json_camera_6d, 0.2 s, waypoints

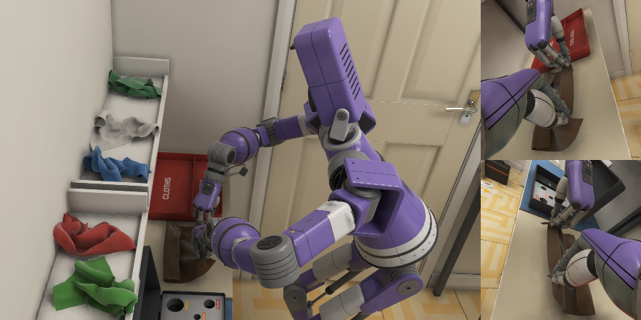R -104 196 1787, -9 80 59, -39 52 -76, 0, tips 17 41 125, 21 53 126, 4 50 126, -13 47 122. L -99 278 1679, -10 80 59, 43 57 -70, 0, tips 13 -40 125, 22 -51 126, 3 -52 126, -13 -47 122. Base. Camera 1305, 9 -80 -59
{"right": {"position": [-0.104, 0.196, 1.787], "rotation": [0.915, 0.303, -0.268, -0.394, 0.516, -0.761], "gripper": 0.000, "thumb": [0.017, 0.041, 0.125], "index": [0.021, 0.053, 0.126], "middle": [0.004, 0.050, 0.126], "ring": [-0.013, 0.047, 0.122]}, "left": {"position": [-0.099, 0.278, 1.679], "rotation": [0.897, -0.186, 0.400, 0.430, 0.568, -0.701], "gripper": 0.000, "thumb": [0.013, -0.040, 0.125], "index": [0.022, -0.051, 0.126], "middle": [0.003, -0.052, 0.126], "ring": [-0.013, -0.047, 0.122]}, "base": [0.000, 0.000, 0.000]}

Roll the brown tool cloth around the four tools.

{"right": {"position": [-0.119, 0.184, 1.779], "rotation": [0.896, 0.325, -0.301, -0.433, 0.502, -0.748], "gripper": 0.000, "thumb": [0.016, 0.061, 0.117], "index": [0.019, 0.040, 0.121], "middle": [0.005, 0.044, 0.122], "ring": [-0.013, 0.047, 0.122]}, "left": {"position": [-0.114, 0.268, 1.670], "rotation": [0.856, -0.235, 0.460, 0.507, 0.550, -0.664], "gripper": 0.000, "thumb": [0.017, -0.060, 0.118], "index": [0.020, -0.041, 0.121], "middle": [0.005, -0.045, 0.123], "ring": [-0.013, -0.048, 0.122]}, "base": [0.000, 0.000, 0.000]}
